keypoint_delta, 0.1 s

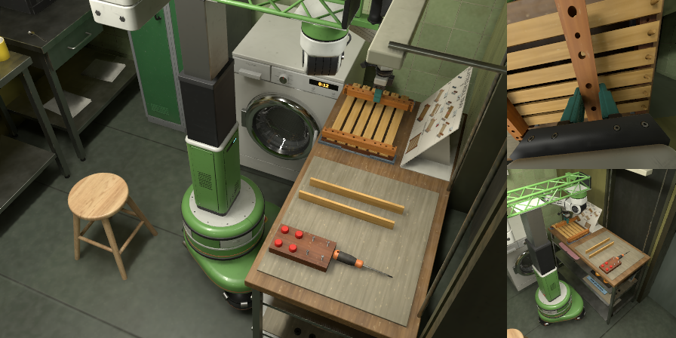R 521 1350 1664, 0 100 -1, 41 1 91, 29. Base. Camera 2311, -1 73 68, 100 1 0

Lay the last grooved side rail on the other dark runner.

R521501561513501528490500475 B500500500
